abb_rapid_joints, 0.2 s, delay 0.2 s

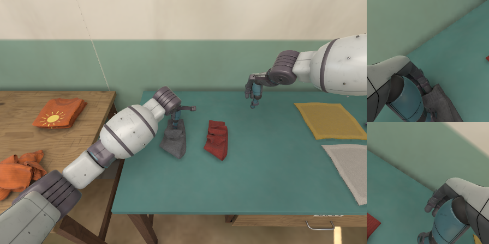R joints 124 50 -124 94 61 -41 63, 830 -306 948, 0 0 -100, 100 -1 0, 49, tips 21 23 153, 30 93 155, 5 93 154. L joints 63 21 -49 88 18 -76 46, 815 38 822, 0 0 -100, -100 1 0, 36, tips 21 -29 153, 30 -85 155, 6 -85 154. Torso joints 492. Base. Head 0 46. Camera 188 0 1459, 70 0 -72, 0 -100 0
T_ROB_R: MoveAbsJ [123.9,49.9,-124.2,93.9,60.6,-41.1,63.5], vmax, fine, tool0;
T_ROB_R: g_MoveTo 49.4;
T_ROB_R: Set_thumb [21.4,23.2,153.0];
T_ROB_R: Set_index [29.8,92.9,154.8];
T_ROB_R: Set_middle [5.5,93.1,154.4];
T_ROB_L: MoveAbsJ [63.2,20.7,-49.1,88.4,18.1,-76.1,45.6], vmax, fine, tool0;
T_ROB_L: g_MoveTo 35.9;
T_ROB_L: Set_thumb [20.9,-29.1,153.2];
T_ROB_L: Set_index [29.8,-85.4,154.5];
T_ROB_L: Set_middle [5.7,-85.3,154.5];
Set_torso [491.9];
Set_base [0.0,0.0,0.0];
Set_head [0.1,45.7];

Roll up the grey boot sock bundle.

T_ROB_R: MoveAbsJ [123.9,49.8,-124.2,93.8,60.7,-41.1,63.4], vmax, fine, tool0;
T_ROB_R: g_MoveTo 49.6;
T_ROB_R: Set_thumb [21.5,23.1,153.0];
T_ROB_R: Set_index [29.7,92.7,154.8];
T_ROB_R: Set_middle [5.5,92.8,154.3];
T_ROB_L: MoveAbsJ [62.7,21.0,-49.2,88.9,17.7,-76.0,46.0], vmax, fine, tool0;
T_ROB_L: g_MoveTo 23.9;
T_ROB_L: Set_thumb [21.4,-34.5,153.1];
T_ROB_L: Set_index [29.8,-77.7,154.6];
T_ROB_L: Set_middle [5.8,-77.5,154.5];
